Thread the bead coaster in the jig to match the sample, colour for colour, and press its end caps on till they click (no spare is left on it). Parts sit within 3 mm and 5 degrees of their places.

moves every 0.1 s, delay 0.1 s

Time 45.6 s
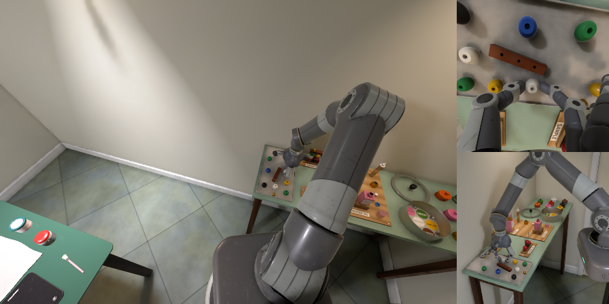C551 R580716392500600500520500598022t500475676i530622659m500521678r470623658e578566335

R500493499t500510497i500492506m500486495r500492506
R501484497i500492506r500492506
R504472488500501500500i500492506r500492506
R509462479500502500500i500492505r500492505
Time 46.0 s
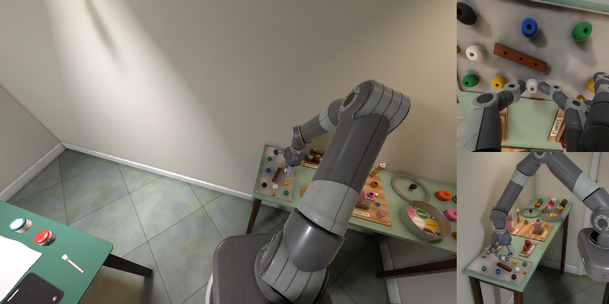C551 R581711391501600500521500598021t500476676i530613666m500521677r470614666e578564333

R519459471500503501500i500492505r500492505e507468462
R528462467500504501500i500492505r500493504e510471459
R537467466499504500500i500492505r500493504e510476460
R541471466499503500500i500493504r500494503e509481463
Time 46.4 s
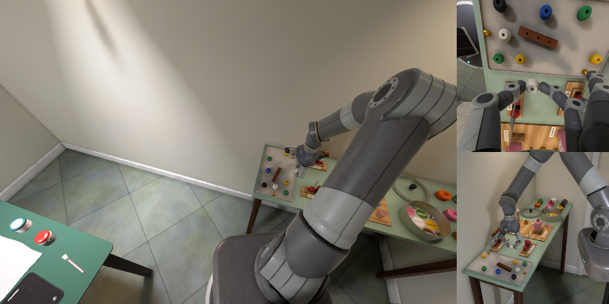C551 R590694378500600501525499597021t500476676i530604672m500521677r470605672e579550318

R544476467499502501500
R547481468499502501500r500496502
R547488472i500498500r500496502
R543494476
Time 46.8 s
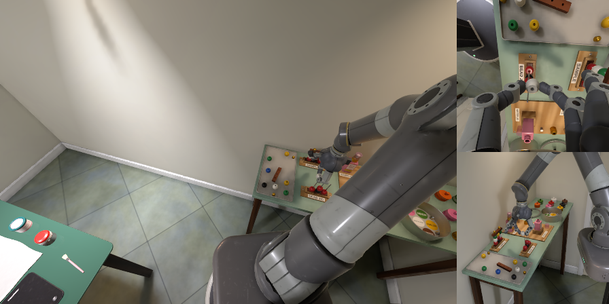C551 R608685366500600500528500596021t500476676i530599675m500521677r470599674e584543303

R530501485i500498501r500497501
R517506494
R507505500500500499500
R502502501
